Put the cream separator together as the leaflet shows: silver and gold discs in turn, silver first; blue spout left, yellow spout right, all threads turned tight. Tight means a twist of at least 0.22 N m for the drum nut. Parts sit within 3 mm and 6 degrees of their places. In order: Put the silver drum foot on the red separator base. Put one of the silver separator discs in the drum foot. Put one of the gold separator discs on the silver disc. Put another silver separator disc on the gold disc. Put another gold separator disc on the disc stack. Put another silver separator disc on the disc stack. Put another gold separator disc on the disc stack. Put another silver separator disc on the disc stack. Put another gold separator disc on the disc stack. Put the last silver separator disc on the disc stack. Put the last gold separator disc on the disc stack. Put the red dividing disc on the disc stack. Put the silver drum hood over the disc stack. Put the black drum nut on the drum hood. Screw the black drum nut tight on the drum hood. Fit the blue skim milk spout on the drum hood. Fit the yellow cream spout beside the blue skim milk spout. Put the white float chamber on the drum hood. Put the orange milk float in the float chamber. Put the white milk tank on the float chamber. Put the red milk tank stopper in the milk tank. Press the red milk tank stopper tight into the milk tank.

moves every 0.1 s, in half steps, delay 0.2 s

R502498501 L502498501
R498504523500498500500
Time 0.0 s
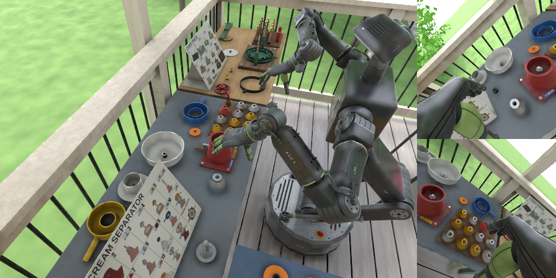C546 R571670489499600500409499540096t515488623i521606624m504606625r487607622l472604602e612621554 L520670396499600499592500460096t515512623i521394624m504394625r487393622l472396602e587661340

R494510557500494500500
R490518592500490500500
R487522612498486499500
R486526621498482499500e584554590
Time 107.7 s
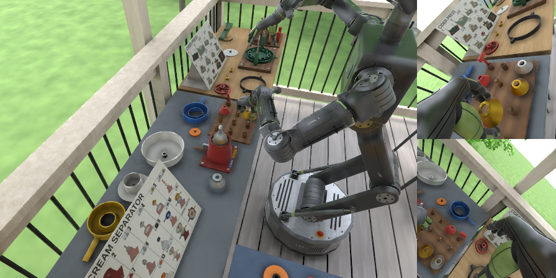C546 R563645545500600500401500515096t515488623i521606624m504606625r487607622l472604602e649607586 L544708493499600501548501412055t515490624i524419625m506420625r491460565l479461558e559662396

L445426427500486500500
L440434423500486500500
L434446418500488500500
L431460414500488500500
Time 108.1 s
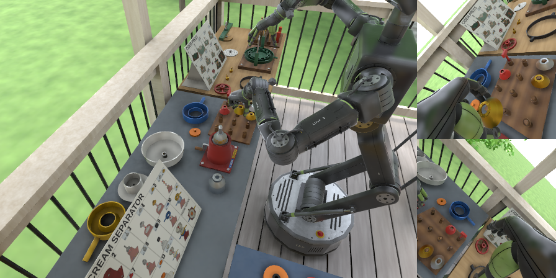C546 R563645545500600500401500515096t515488623i521606624m504606625r487607622l472604602e649607586 L532691479499600501556501417055t515490624i524419625m506420625r491460565l479461558e556650384

L430482412498488499500
L432496413498490499500
L444510429500492500500
L461518450
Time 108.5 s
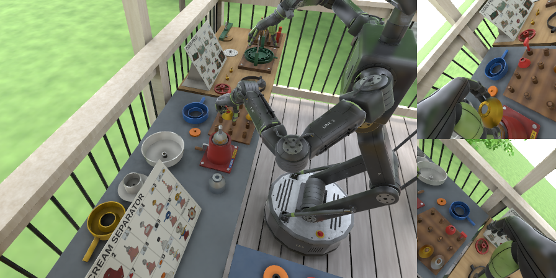C546 R563645545500600500401500515096t515488623i521606624m504606625r487607622l472604602e649607586 L517684460500600500564501423055t515490624i524419625m506420625r491460565l479461558e559643371

L483532475500498500500
L497538492
L502528501
L502508501
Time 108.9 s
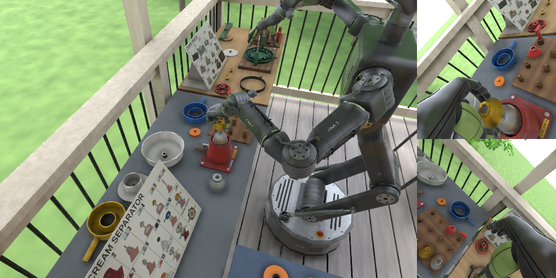C546 R563645545500600500401500515096t515488623i521606624m504606625r487607622l472604602e649607586 L510690451500600501566500425055t515490624i524419625m506420625r491460565l479461558e562642366

Le497494501
hold
hold
hold
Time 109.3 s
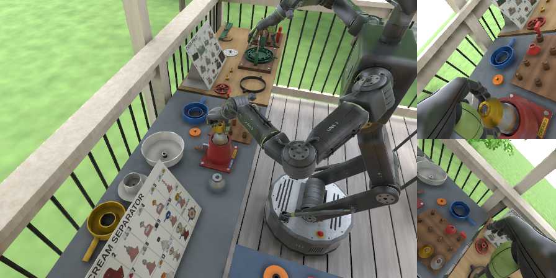C546 R563645545500600500401500515096t515488623i521606624m504606625r487607622l472604602e649607586 L510692451500600501566500425055t515490624i524419625m506420625r491460565l479461558e562643366

hold
L502496501
L503496503
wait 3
L503500499501500503500
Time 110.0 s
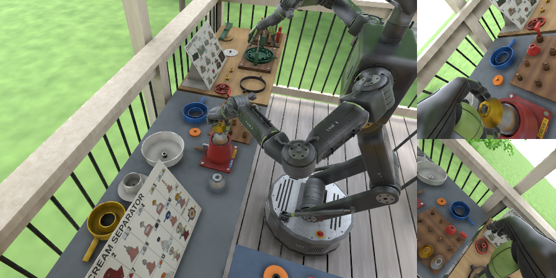C546 R563645545500600500401500515096t515488623i521606624m504606625r487607622l472604602e649607586 L510692451500600501566501425055t515490624i524419625m506420625r491460565l479461558e562643366

L503504497499500506500
L503508497
L503512499
L502516501
L502518501
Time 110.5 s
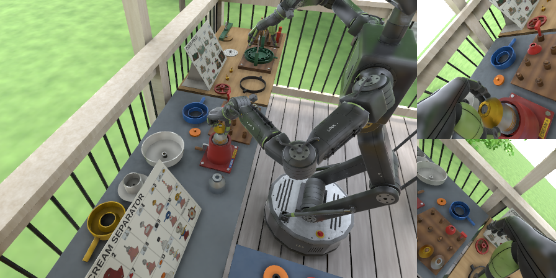C546 R563645545500600500401500515096t515488623i521606624m504606625r487607622l472604602e649607586 L510693451497600500566502425055t515490624i524419625m506420625r491460565l479461558e563643365

L503524499
L503530499
L503528499t500498500i500502500m500501500
L502520501
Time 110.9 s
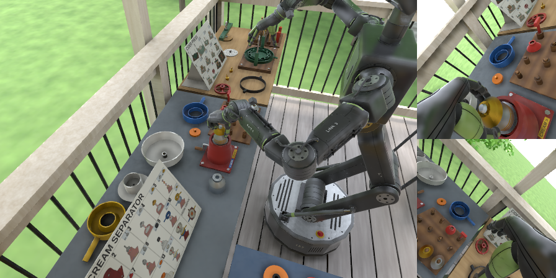C546 R563645545500600500401500515096t515488623i521606624m504606625r487607622l472604602e649607586 L510698451497600500566502425054t515489624i524419626m506420625r491460565l479461558e563645366

L503510499
Li500502500m500501500
hold
hold
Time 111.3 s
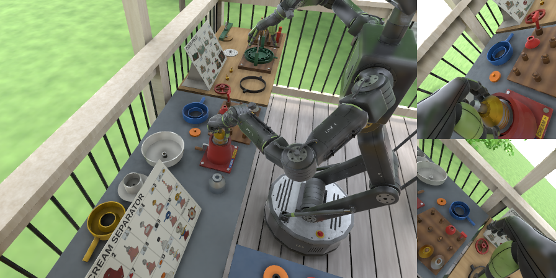C546 R563645545500600500401500515096t515488623i521606624m504606625r487607622l472604602e649607586 L510703451497600500566502425053t515488624i524420626m506421625r491460565l479461558e563647367

Li500501500
Lt500499500i500499500m500499500
Lt500502500i500497500m500497500
Lt500505500i500495500m500495500
Lt500506500i500494500m500493500
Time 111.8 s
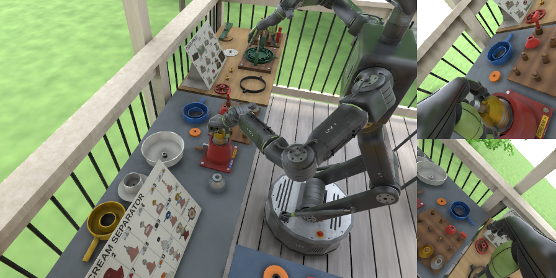C546 R563645545500600500401500515096t515488623i521606624m504606625r487607622l472604602e649607586 L510703451497600500566502425053t515488624i524420626m506421625r491460565l479461558e564647366

Lt500504500r500500501l500500501
hold
L502498501
L502480501
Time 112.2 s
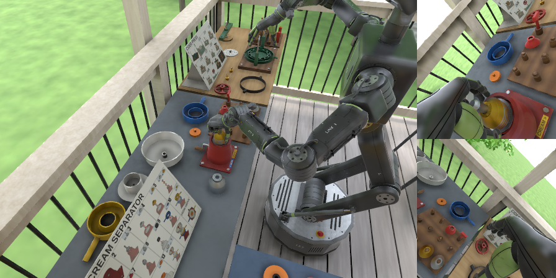C546 R563645545500600500401500515096t515488623i521606624m504606625r487607622l472604602e649607586 L510703451497600500566502425064t515493624i524414626m506414625r491460565l479461559e564647366

L502452501
L501424498
L503406499
L511420514
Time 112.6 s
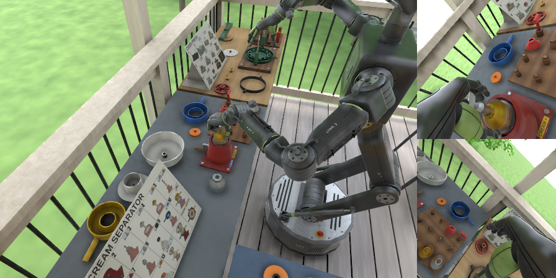C546 R563645545500600500401500515096t515488623i521606624m504606625r487607622l472604602e649607586 L510698451497600500566502425065t515494624i524413626m506414625r491460566l479461559e563645366

L526462540500502500500
L542498567500504500500e478512540
L555520588501506498500e474520554
L562530598501508498500e474532567
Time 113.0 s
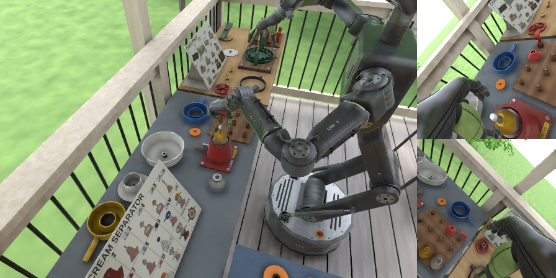C546 R563644545500600500401500515096t515488623i521606624m504606625r487607622l472604602e649607586 L512684455497600501565502424065t515494624i524413626m506414625r491460566l479461559e561642367

L564534601500510500500
L566536602500510500500
L565540599500510500500
L562542596500512500500
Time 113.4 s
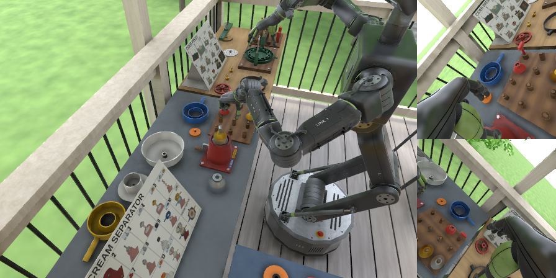C546 R563645545500600500401500515096t515488623i521606624m504606625r487607622l472604602e649607586 L524690475498600501561502421065t515494624i524413626m506414625r491460566l479461559e556648381

L562542596500512500500
L562542596500510500500e506532590
L561544595500510500500e510528590
L559546594503510499500e517528589
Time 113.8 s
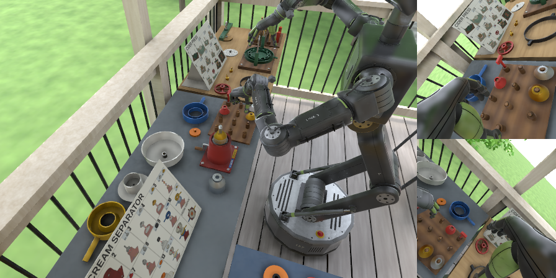C546 R563645545500600500401500515096t515488623i521606624m504606625r487607622l472604602e649607586 L538699497499600500554501416065t515494624i524413626m506414625r491460566l479461559e555657400

L561550593503510499500
L558552590500510500500
L556556586500508500500
L545554571502506501500
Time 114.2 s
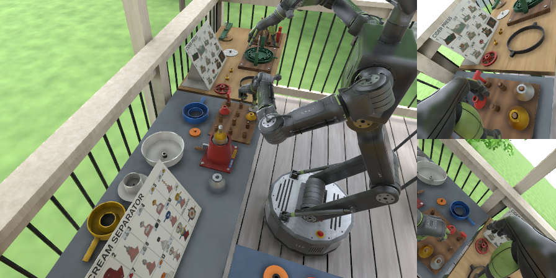C546 R563645546500600500401500515096t515488623i521606624m504606625r487607622l472604602e649607586 L551710518500600501548501412065t515494624i524413626m506414625r491460566l479461559e558663419

L532548547
L516534523502502501500
L506514505
hold
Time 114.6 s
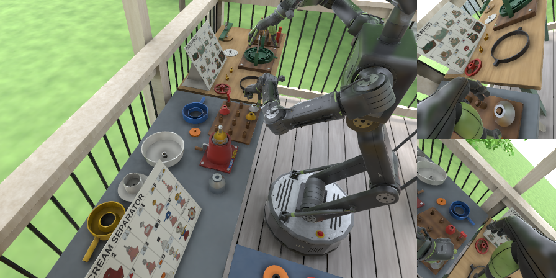C546 R563645546500600500401500515096t515488623i521606624m504606625r487607622l472604602e649607586 L560722534500600500544500410065t515494624i524413626m506414625r491460566l479461559e566668435

hold
hold
hold
hold
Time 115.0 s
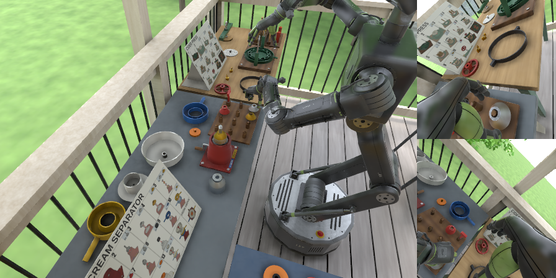C546 R563645545500600500401500515096t515488623i521606624m504606625r487607622l472604602e649607586 L561724535499600501543501410065t515494624i524413626m506414625r491460566l479461559e568669436

hold
L500498496
hold
hold
hold
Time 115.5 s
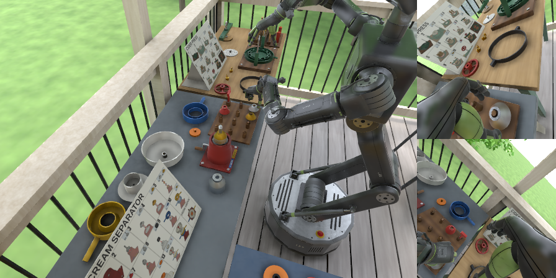C546 R563645546500600500401500515096t515488623i521606624m504606625r487607622l472604602e649607586 L561724535499600501543501410065t515494624i524413626m506414625r491460566l479461559e567669436

L501514498
L501532498
L503540499
L501534498e508506506
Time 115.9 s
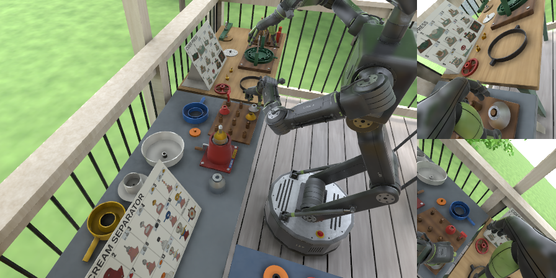C546 R563645545500600500401500515096t515488623i521606624m504606625r487607622l472604602e649607586 L561726535500600501543501410065t515494624i524413626m506414625r491460566l479461559e568670436

L501524498
L501514498
hold
hold
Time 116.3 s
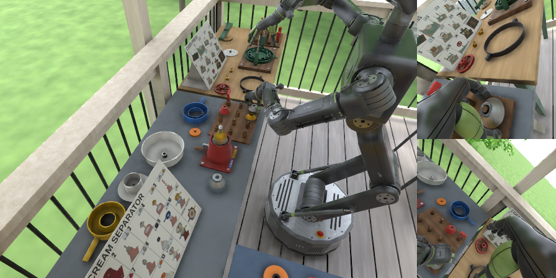C546 R563645545500600500401500515096t515488623i521606624m504606625r487607622l472604602e649607586 L561733535500600501543501410065t515494624i524413626m506414625r491460566l479461559e570671437

hold
Lt500493500i500504500m500505500
hold
Li500504500m500505500
Lt500496500i500504500m500504500
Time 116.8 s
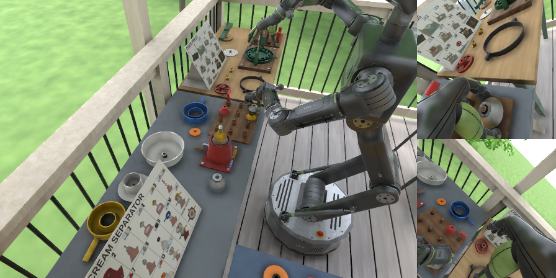C546 R563645545500600500401500515096t515488623i521606624m504606625r487607622l472604602e649607586 L561734535500600501543501410060t515491624i524415626m506416625r491460566l479461559e570672437

Lt500499500i500500499m500501500
Li500499500r500500499l500500499
Li500499500m500499500
hold
Lt500498500i500501500m500501500
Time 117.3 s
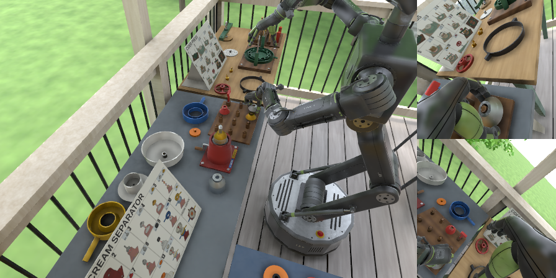C546 R563645545500600500401500515096t515488623i521606624m504606625r487607622l472604602e649607586 L561734535500600501543501410056t515488624i524417625m506418626r491460566l479461559e570672437

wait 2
L502482496
L502466496
L501454498
L500448496
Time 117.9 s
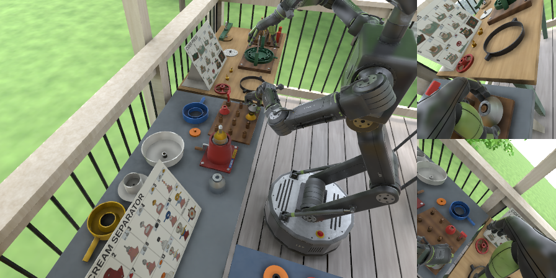C546 R563645546500600500401500515096t515488623i521606624m504606625r487607622l472604602e649607586 L561733535499600501543501410055t515488624i524417625m506418626r491460565l479461558e570671437

L490430483500498500500
L481418465500496500500
L468412444500494500500e456464452
L458414427500494500500
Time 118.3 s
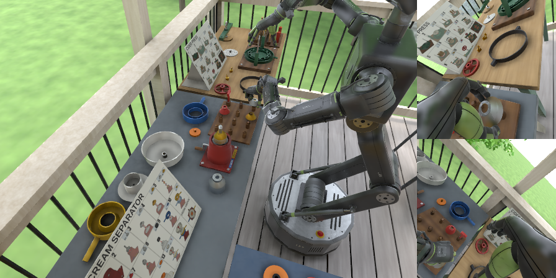C546 R563645546500600500401500515096t515488623i521606624m504606625r487607622l472604602e649607586 L560721533499600501544501410055t515488624i524417625m506418626r491460565l479461558e566668434

L450418416500492500500
L448426411499490497500
L446434406499490497500
L443440402498490499500
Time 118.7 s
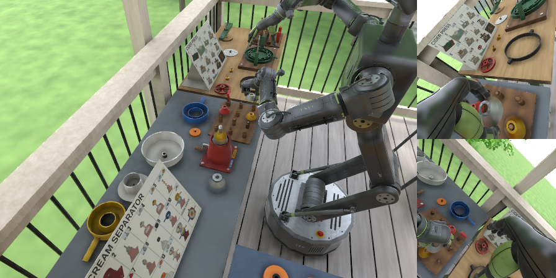C546 R563645545500600500401500515096t515488623i521606624m504606625r487607622l472604602e649607586 L551703519499600502548502412055t515488624i524417625m506418626r491460565l479461558e557661421

L442450400498490499500e487464411
L438456398500490500500e492460409
L437464395500490500500
L437472395500490500500
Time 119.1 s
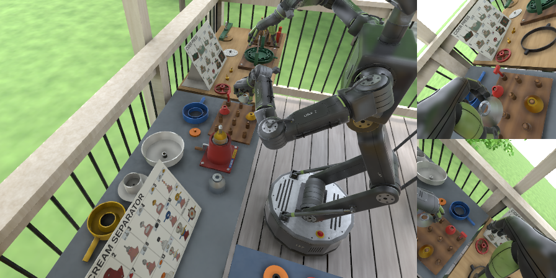C546 R563645545500600500401500515096t515488623i521606624m504606625r487607622l472604602e649607586 L539690498500600501555501416055t515488624i524417625m506418626r491460565l479461558e553654402

L436480393500490500500
L436488393500490500500
L436498393498492499500
L439508396498492499500
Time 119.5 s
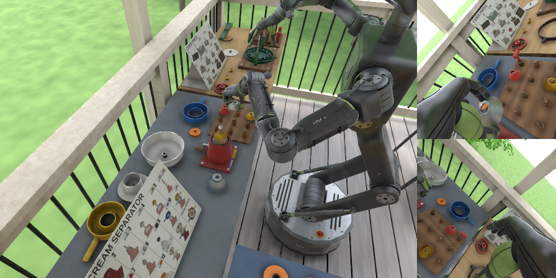C546 R563645545500600500401500515096t515488623i521606624m504606625r487607622l472604602e649607586 L525684476499600501561501421055t515488624i524417625m506418626r491460565l479461558e555647382

L450512416500494500500
L465516441
L483530468
L496538489e506508496
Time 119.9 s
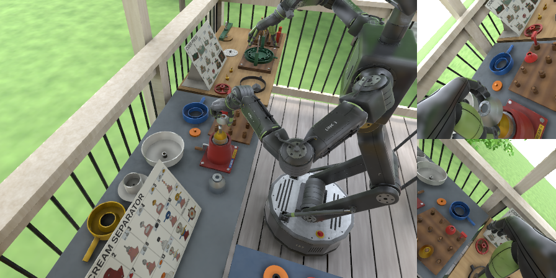C546 R563645545500600500401500515096t515488623i521606624m504606625r487607622l472604602e649607586 L512685454500600501565501424055t515488624i524417625m506418626r491460565l479461558e561643367

L503528499e502504501
hold
L504500502500498500500
Lt499499500
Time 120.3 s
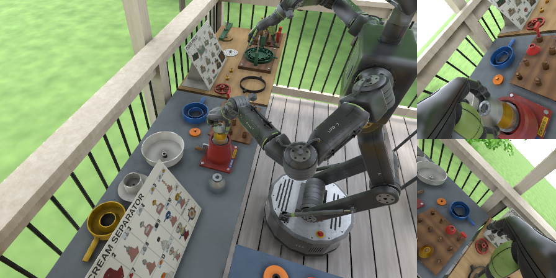C546 R563645545500600500401500515096t515488623i521606624m504606625r487607622l472604602e649607586 L510692450500600501565501424055t515488624i524417625m506418626r491460565l479461558e563644365

hold
hold
hold
Lt500498500
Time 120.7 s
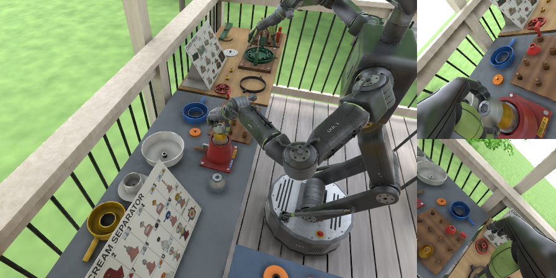C546 R563645545500600500401500515096t515488623i521606624m504606625r487607622l472604602e649607586 L510692450500600501566501425056t515488624i524417625m506418626r491460565l479461558e563644365

L502496501
hold
Lt501499500
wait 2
L504500502
L504502502501500503500
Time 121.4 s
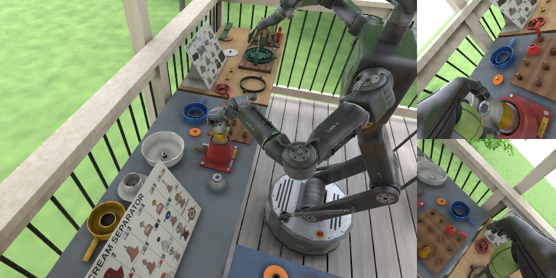C546 R563645545500600500401500515096t515488623i521606624m504606625r487607622l472604602e649607586 L510692451500600501566501425055t515488624i524417625m506418626r491460565l479461558e563644365

L504508502
L502512501
L502514501t499499500
L501516498
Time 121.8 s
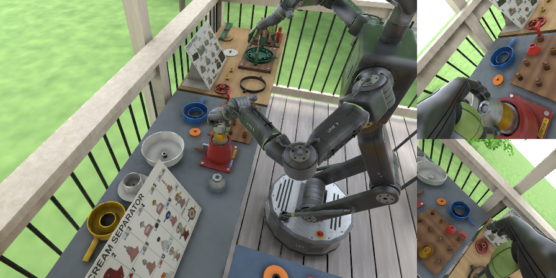C546 R563645545500600500401500515096t515488623i521606624m504606625r487607622l472604602e649607586 L510693451498600501566502425056t515488624i524417625m506418626r491460565l479461558e563644365

L503522499
L502526501t500498500
L502522501
L503516499
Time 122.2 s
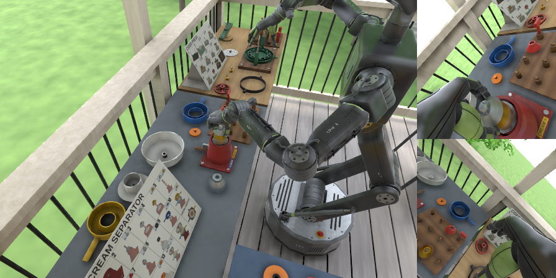C546 R563645545500600500401500515096t515488623i521606624m504606625r487607622l472604602e649607586 L510698451499600501566502425055t515488624i524417625m506418626r491460565l479461558e564646366

L503508499
Li500501500
hold
hold
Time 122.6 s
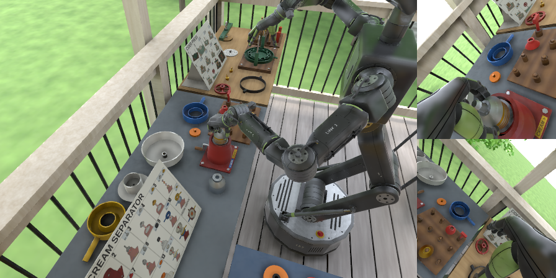C546 R563645545500600500401500515096t515488623i521606624m504606625r487607622l472604602e649607586 L510702451499600501566502425055t515487624i524417625m506418626r491460565l479461558e564648366

Lt500499500
Lt500499500i500499500
Lt500502500i500498500m500498500
Lt500505500i500495500m500495500
Li500496500
